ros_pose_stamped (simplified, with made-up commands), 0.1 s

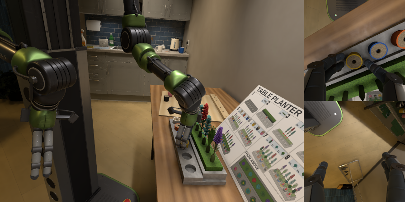R 137 -267 119, 7 -35 -93, 89 -40 22, 126, tips 0 -75 146, 12 74 147, -12 74 147. L 441 100 57, -3 -1 -100, 7 100 -1, 46, tips 0 32 145, 12 -31 146, -12 -31 146. Base. Camera 542 -451 453, -38 83 -40, 89 44 6
right_pose: {position: {x: 0.1373, y: -0.2671, z: 0.1186}, orientation: {x: 0.835, y: 0.519, z: -0.064, w: 0.170}}
right_gripper: {position: 0.1261}
right_thumb: {thumb_x: 0.0000, thumb_y: -0.0749, thumb_z: 0.1456}
right_index: {index_x: 0.0115, index_y: 0.0737, index_z: 0.1467}
right_middle: {middle_x: -0.0115, middle_y: 0.0737, middle_z: 0.1467}
left_pose: {position: {x: 0.4406, y: 0.1001, z: 0.0571}, orientation: {x: -0.034, y: -0.999, z: 0.004, w: 0.013}}
left_gripper: {position: 0.0464}
left_thumb: {thumb_x: 0.0000, thumb_y: 0.0325, thumb_z: 0.1450}
left_index: {index_x: 0.0115, index_y: -0.0310, index_z: 0.1465}
left_middle: {middle_x: -0.0115, middle_y: -0.0309, middle_z: 0.1459}
base: {forward: 0.0000, left: 0.0000, turn_left: 0.000}

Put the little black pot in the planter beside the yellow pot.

right_pose: {position: {x: 0.1374, y: -0.2671, z: 0.1186}, orientation: {x: 0.835, y: 0.519, z: -0.064, w: 0.170}}
right_index: {index_x: 0.0115, index_y: 0.0736, index_z: 0.1468}
right_middle: {middle_x: -0.0115, middle_y: 0.0736, middle_z: 0.1468}
left_pose: {position: {x: 0.4378, y: 0.1047, z: 0.0776}, orientation: {x: -0.030, y: -1.000, z: 0.002, w: 0.009}}
left_gripper: {position: 0.0462}
left_thumb: {thumb_x: 0.0000, thumb_y: 0.0327, thumb_z: 0.1450}
left_index: {index_x: 0.0115, index_y: -0.0312, index_z: 0.1464}
left_middle: {middle_x: -0.0115, middle_y: -0.0303, middle_z: 0.1458}
base: {forward: 0.0001, left: -0.0001, turn_left: 0.000}
